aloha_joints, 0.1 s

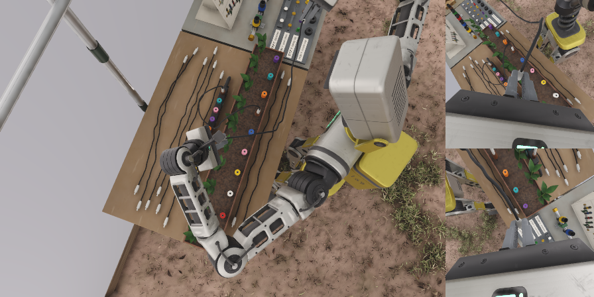R joints 121 66 -94 106 -60 95 -46, 392 -255 352, 5 31 -95, 100 1 6, 10. L joints 121 78 -92 103 -37 98 -86, 334 270 390, -12 -65 -75, -83 49 -29, 10. Torso joints 476. Base. Camera 218 407 1135, 13 -15 -98, -77 -64 0
[2.105, 1.358, -1.610, 1.797, -0.653, 1.713, -1.508, 0.09, 2.111, 1.159, -1.648, 1.848, -1.040, 1.650, -0.810, 0.09, 0.476, 0.000, 0.000, 0.000]

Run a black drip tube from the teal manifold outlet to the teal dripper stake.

[2.009, 1.369, -1.638, 1.795, -0.606, 1.585, -1.614, 0.00, 2.026, 1.183, -1.650, 1.876, -1.005, 1.523, -0.836, 0.00, 0.475, 0.000, 0.000, 0.000]
